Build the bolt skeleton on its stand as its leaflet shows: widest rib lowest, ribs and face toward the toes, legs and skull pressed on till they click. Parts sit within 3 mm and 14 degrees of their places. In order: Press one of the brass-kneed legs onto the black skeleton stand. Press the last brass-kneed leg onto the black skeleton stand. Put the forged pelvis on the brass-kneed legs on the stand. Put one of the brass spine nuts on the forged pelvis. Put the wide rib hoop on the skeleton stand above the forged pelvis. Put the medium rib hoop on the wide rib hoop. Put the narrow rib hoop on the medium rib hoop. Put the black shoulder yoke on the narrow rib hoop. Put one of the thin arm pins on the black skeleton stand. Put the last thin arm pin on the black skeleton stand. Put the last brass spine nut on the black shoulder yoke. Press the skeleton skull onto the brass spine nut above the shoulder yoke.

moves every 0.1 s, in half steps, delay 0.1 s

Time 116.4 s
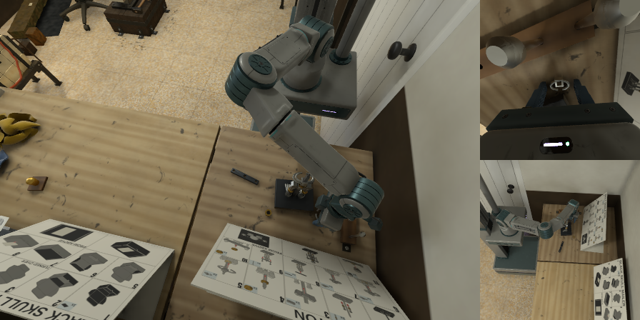C565 R556678284491600503456499410055e502597344

R500500500500500500460
R500500500500500500460
R500500500500500500490
R500500500500500500490
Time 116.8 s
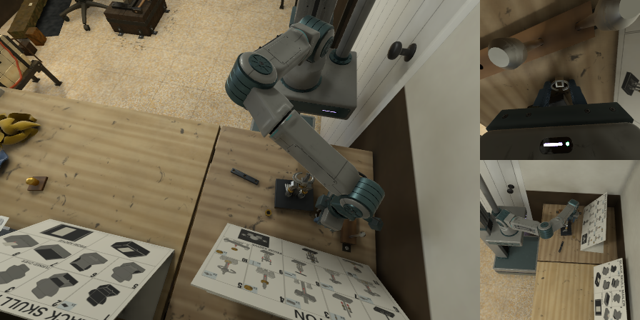C565 R556678284491600504456499410037e502597344

R500500500500500500490
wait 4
R499470502500502500500
R496442502500506500500
R494422506499518502500e497460519
R488426511500532500500
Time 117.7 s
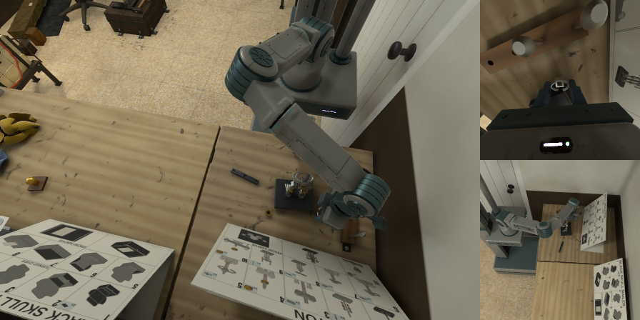C565 R555669285491600504451499413037e502592346

R485430512500540500500
R484432513500540500500
R487434513502540501500
R484436513502540501500
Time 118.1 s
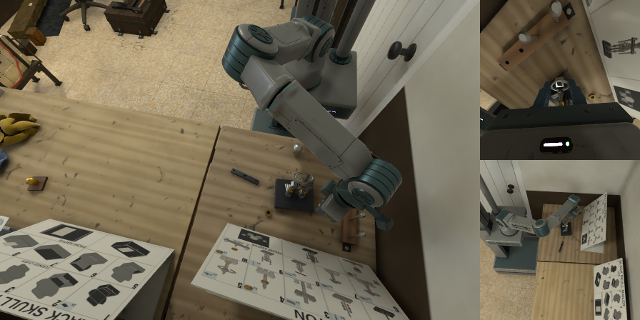C565 R552655287493600505429499429037e502583351

R485436512500540500500
R485434512500542500500
R484434513500542500500e500466529
R484436513500540500500
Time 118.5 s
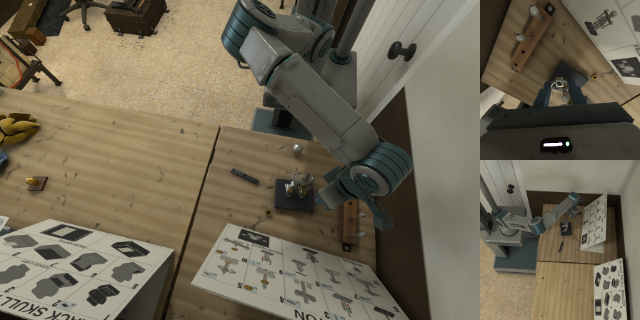C565 R550642290495600507412499452037e502575357

R482440517500540500500
R479440517501540498500
R475446520501540498500
R471450522500540500500
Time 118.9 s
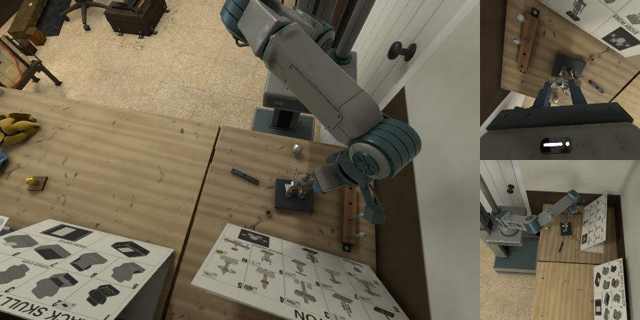C565 R545630293498600508402499479037e502568364

R467456529502542501500
R462464533502540501500
R465486527500532500500
R475508520500520500500
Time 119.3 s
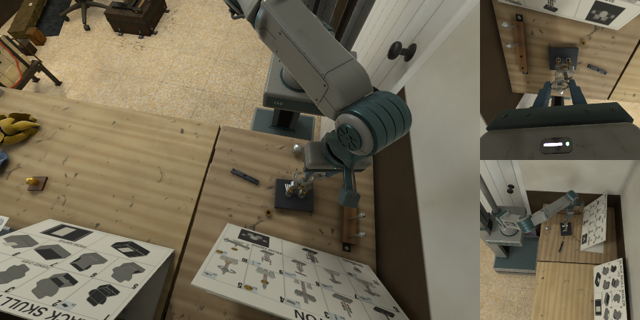C565 R538624299499600508400499505037e501562374

R489514510501510498500
R496508502
hold
hold
